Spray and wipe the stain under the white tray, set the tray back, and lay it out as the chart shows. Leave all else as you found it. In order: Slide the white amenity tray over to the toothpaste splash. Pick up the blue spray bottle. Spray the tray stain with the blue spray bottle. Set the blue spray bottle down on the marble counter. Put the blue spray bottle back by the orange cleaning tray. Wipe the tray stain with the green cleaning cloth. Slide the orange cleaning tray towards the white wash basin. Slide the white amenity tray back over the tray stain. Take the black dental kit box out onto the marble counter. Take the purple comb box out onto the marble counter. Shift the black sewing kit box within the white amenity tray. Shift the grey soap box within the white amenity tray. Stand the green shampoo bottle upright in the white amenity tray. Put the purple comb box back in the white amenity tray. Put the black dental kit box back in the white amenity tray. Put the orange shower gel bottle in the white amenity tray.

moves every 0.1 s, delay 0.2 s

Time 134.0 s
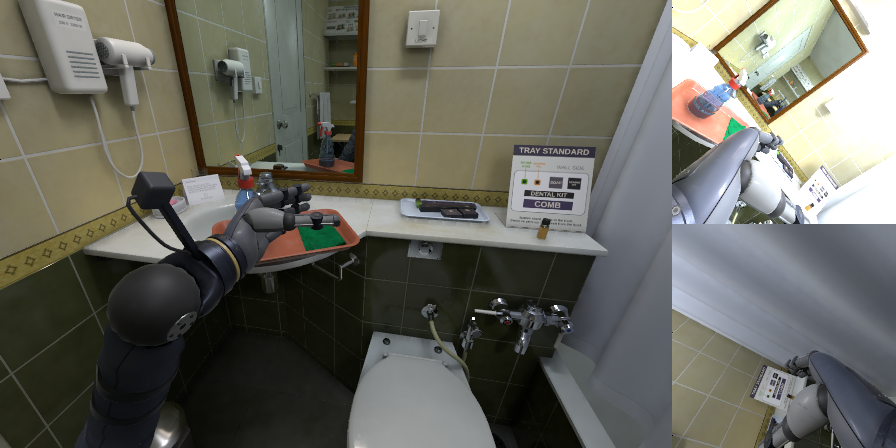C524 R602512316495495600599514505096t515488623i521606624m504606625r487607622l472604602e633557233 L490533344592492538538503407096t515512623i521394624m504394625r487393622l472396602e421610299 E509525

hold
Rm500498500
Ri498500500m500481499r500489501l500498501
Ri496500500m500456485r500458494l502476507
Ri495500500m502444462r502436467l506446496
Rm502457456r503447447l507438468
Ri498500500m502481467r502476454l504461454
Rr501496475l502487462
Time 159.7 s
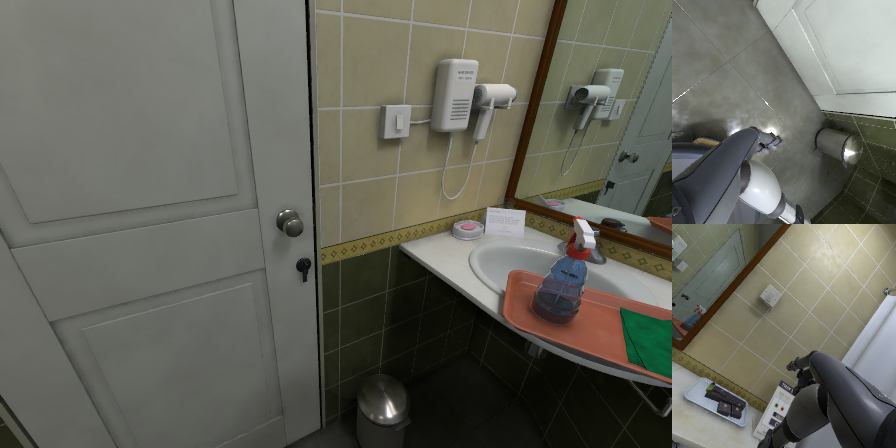C524 R680542252565571527566430527072t515488623i516605624m506544575r490540566l478539560e609586271 L445703287581520555541414471096t515512623i521394624m504394625r487393622l472396602e386613212 E509525

Re514523463
Re513520461
Re512517460
Re511514459
Re508510467
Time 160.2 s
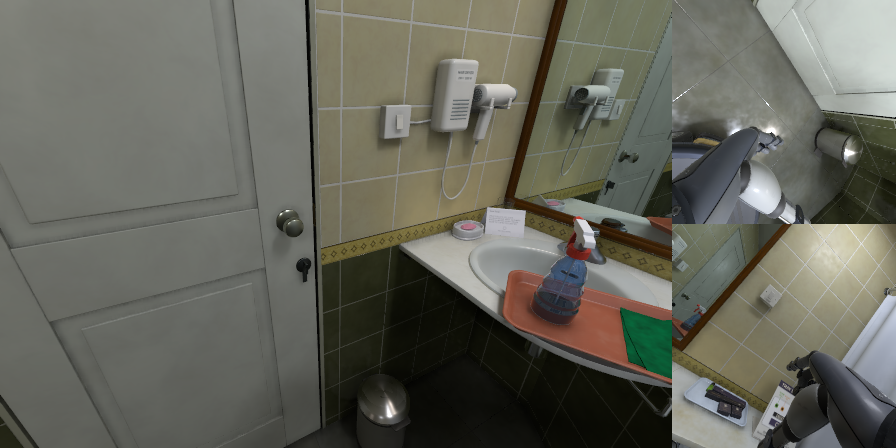C524 R680542252565571527566429527072t515488623i516605624m506544575r490540566l478539560e616599250 L445703287581520555541414471096t515512623i521394624m504394625r487393622l472396602e386613212 E509525

hold
hold
hold
hold
hold
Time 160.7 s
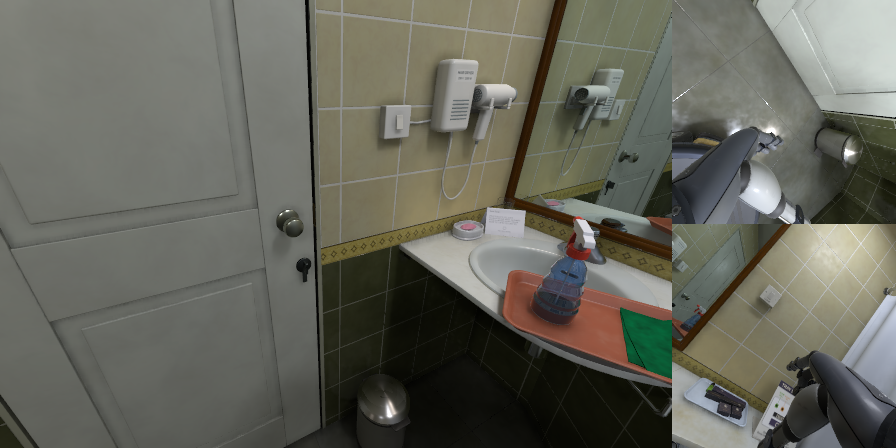C524 R680542252565571527566429527072t515488623i516605624m506544575r490540566l478539560e618601241 L445703287581520555541414471096t515512623i521394624m504394625r487393622l472396602e386613212 E509525

B502500499
B509500495
B518500489
B527500483
B535499478
B542499474
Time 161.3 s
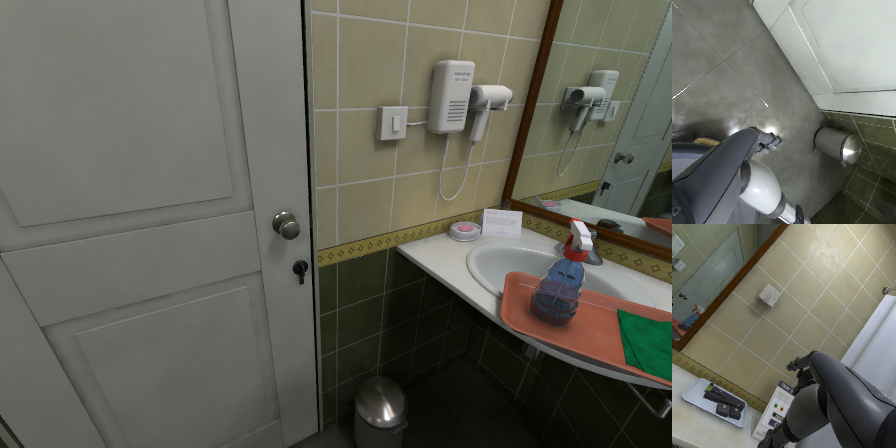C524 R680542252565571527565429527072t515488623i516605624m506544575r490540566l478539560e619601243 L445703287581520555541414470096t515512623i521394624m504394625r487393622l472396602e386613215 E509525

R500500500 B549499471
B555498467
R501500501 L501501501 B560498462
L501500501 B564498462
B567498460
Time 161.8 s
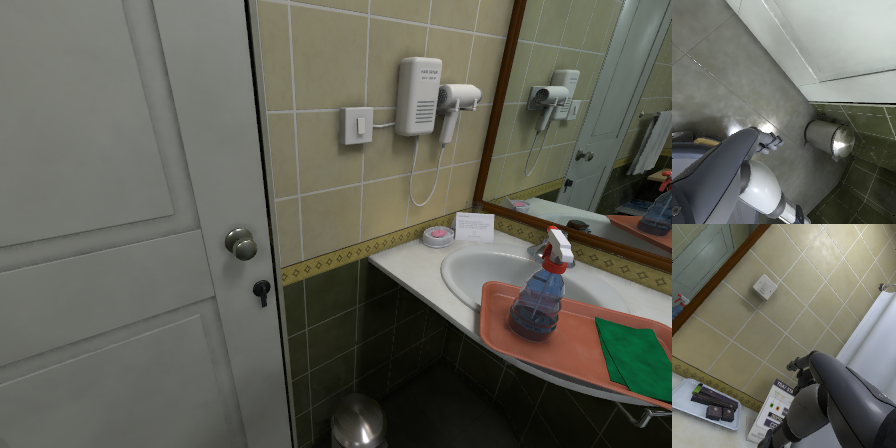C524 R680542252565571527565429527072t515488623i516605624m506544575r490540566l478539560e619601243 L445703287581520555541414471096t515512623i521394624m504394625r487393622l472396602e387613217 E509525

B569497458
B570497457
B569497459
B567497461
B564498462
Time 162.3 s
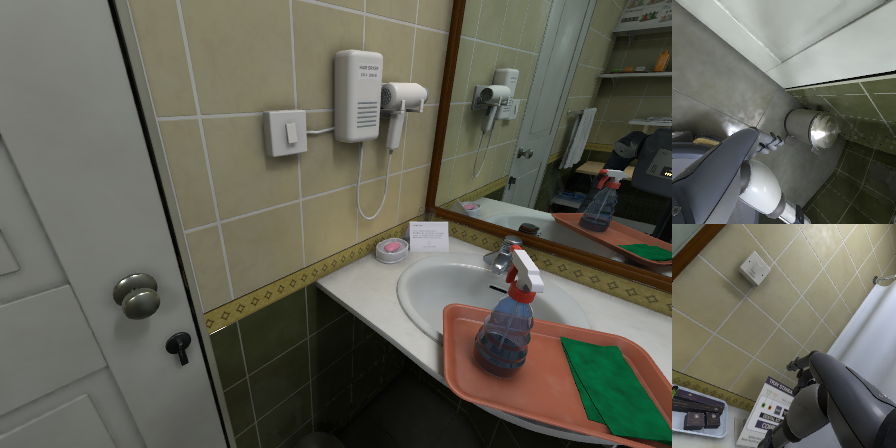C524 R680542252565571527565429527072t515488623i516605624m506544575r490540566l478539560e619601243 L445703287581520555541414471096t515512623i521394624m504394625r487393622l472396602e387613218 E509525

B560498465
B555498467
B549498470
B542499475
B535499480
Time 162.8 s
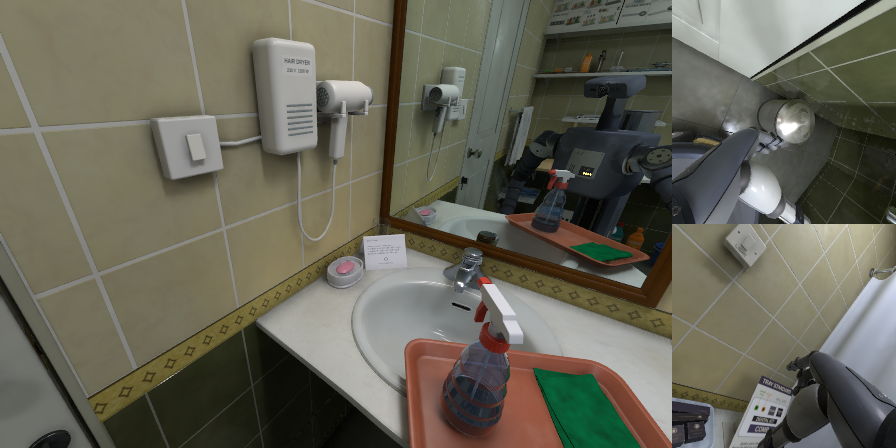C524 R680542252565571527566429527072t515488623i516605624m506544575r490540566l478539560e619601242 L445703287581520555541414471096t515512623i521394624m504394625r487393622l472396602e386613216 E509525

B527499485
R499500500 L499500499 B518499489
B509500496
R499499498
hold
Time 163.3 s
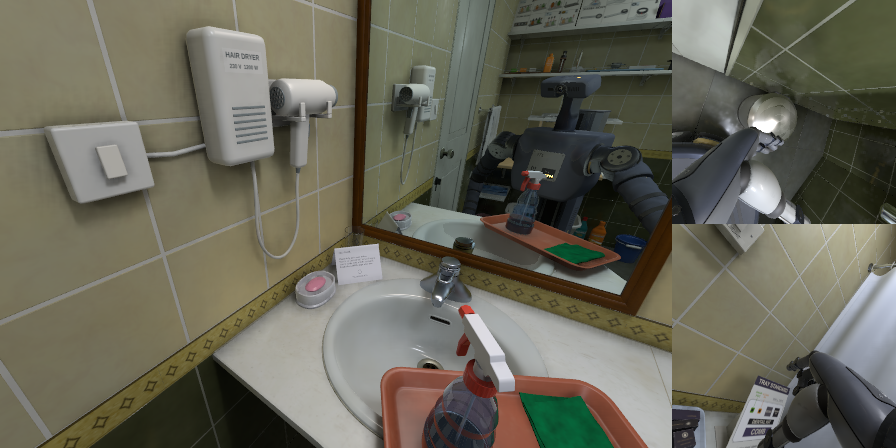C524 R680542252565571527566429527072t515488623i516605624m506544575r490540566l478539560e618601242 L445704286581520555541414471096t515512623i521394624m504394625r487393622l472396602e386613212 E509525

hold
hold
B500500500
E491503
E467511
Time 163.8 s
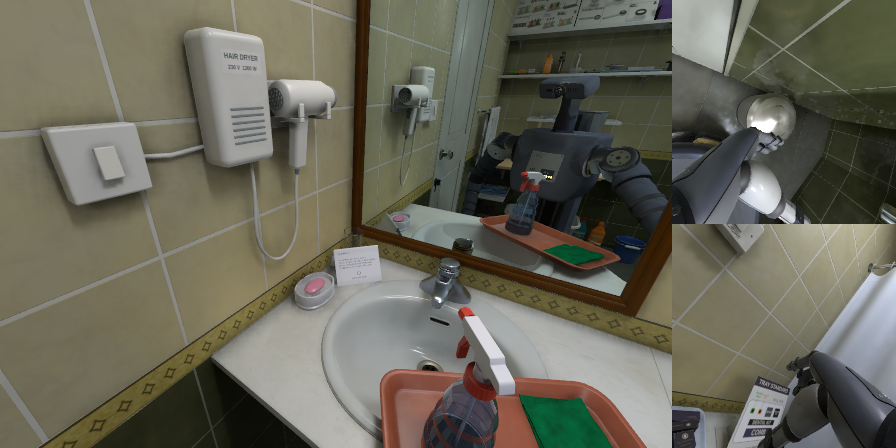C524 R679542252565571527566429527072t515488623i516605624m506544575r490540566l478539560e618601242 L445704287581520555541414471096t515512623i521394624m504394625r487393622l472396602e386613213 E509525

E434522
E402534
E378542
E367546
E372544
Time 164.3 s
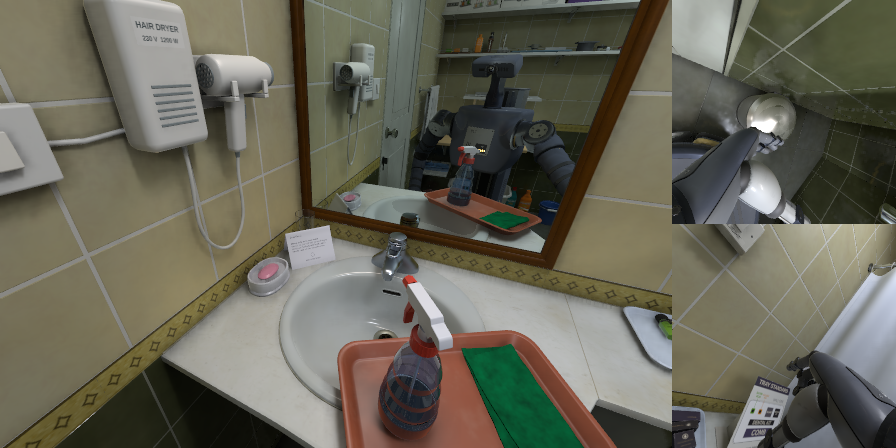C530 R663540305554571545555429545072t515488623i516605624m506544575r490540566l478539560e608599277 L429701270562520576548414484096t515512623i521394624m504394625r487393622l472396602e394610182 E492530

E391537
E423526
hold
hold
hold
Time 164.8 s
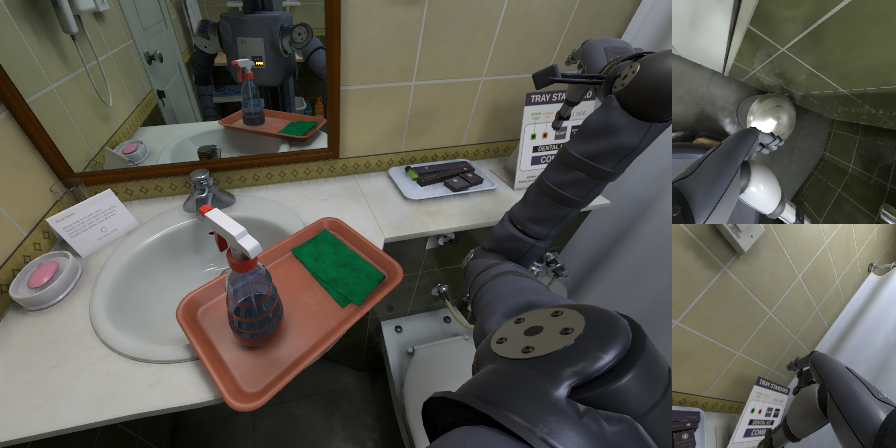C542 R589535389520571568520429568072t515488623i516605624m506544575r490540566l478539560e559594334 L415696228508520598549414514096t515512623i521394624m504394625r487393622l472396602e436605135 E458542

hold
hold
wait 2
R500507508496499497500t500507501i499493501
R501515518492497493500t500512501i499489501
R501524529487495489500t500512501i500488501
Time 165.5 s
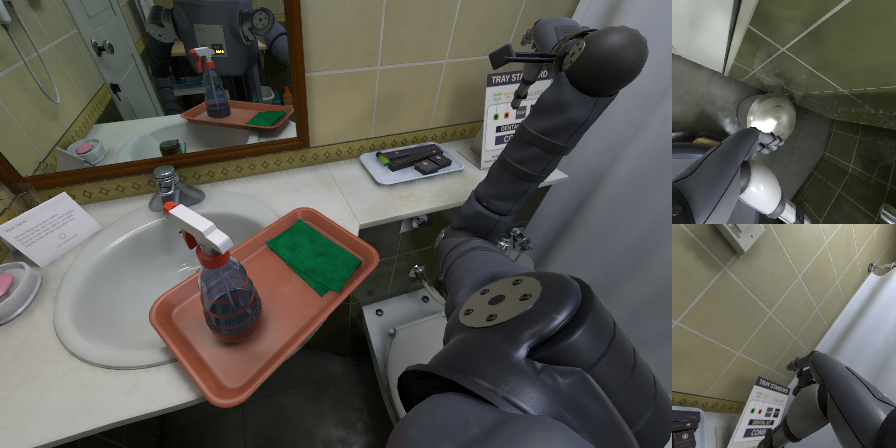C542 R583535392517571568517430569072t515488623i516605624m506544575r490540566l478539560e555594336 L415696225504520598548414515096t515512623i521394624m504394625r487393622l472396602e439605133 E456543

R501533537483494486500t500510501i500491501
R502538540482493485500t500512501i501487501m500500498r500501499l500500499
R502540540482493484500t500503500i500496500m500500499r500501500l501500500
R501541539483493485500t500502499i500498499
R500542538484493485500t500509499i500492499r500500499
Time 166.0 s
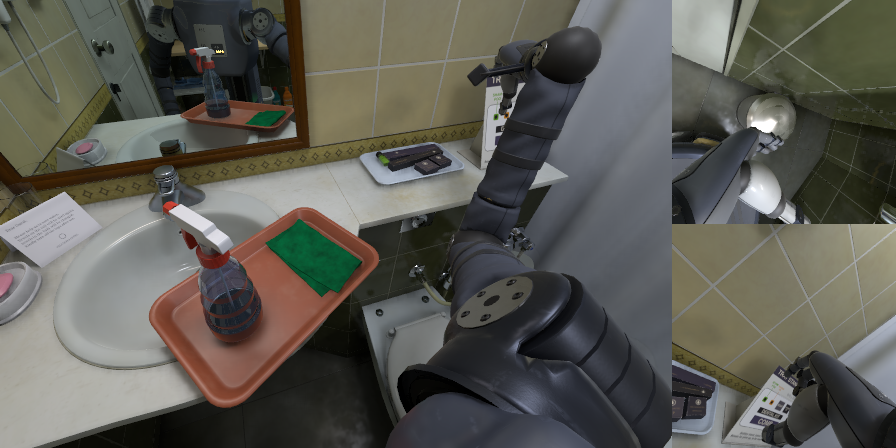C542 R585552410529583548495451587044t515506625i515586626m506544574r490540566l478539559e562593334 L415696225504520598548414515096t515512623i521394624m504394625r487393622l472396602e439605133 E456543

R500543537484493486500t501527497i502474497m500500497r500500497l500500498
R501545536484494486500t500499500i500502500m500500501r500499500l499500500
R501545536486494487500r500500501l500500501
R502544536488494489500m500500502l500500501
R504540537492496492500
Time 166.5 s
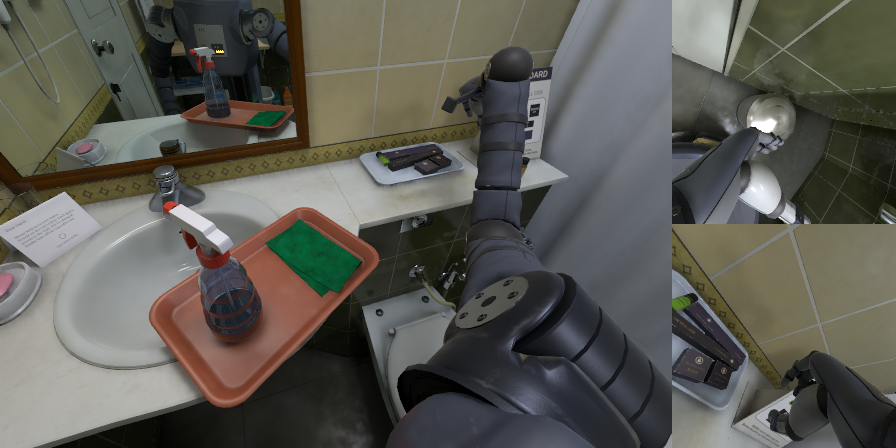C542 R586575429547585525475486596027t515518624i516576625m506544573r490540565l478539559e567587335 L415696225504520598548414515096t515512623i521394624m504394625r487393622l472396602e439605133 E456543

R506535535495498495500
R505525527
R503515518
R502507510
R501503506
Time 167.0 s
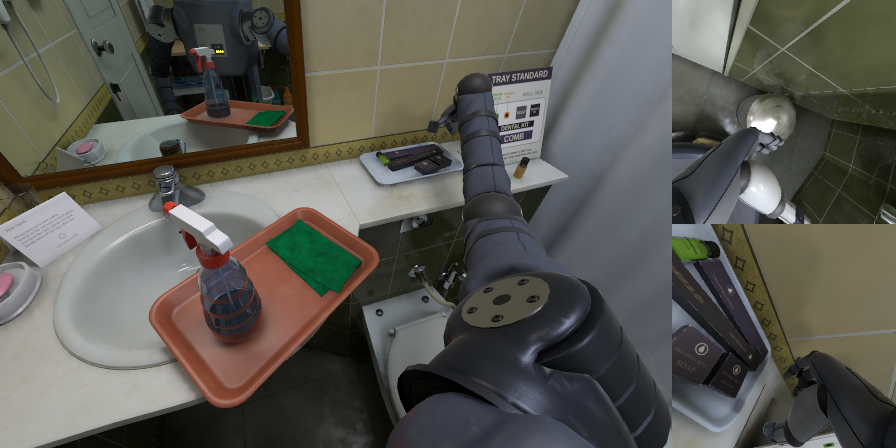C542 R589594446555582516470501595044t515506624i515587625m506544574r490540566l478539559e563578342 L415696225504520598548414515096t515512623i521394624m504394625r487393622l472396602e439605133 E456543

hold
hold
hold
hold
Re507498498
Re514494496
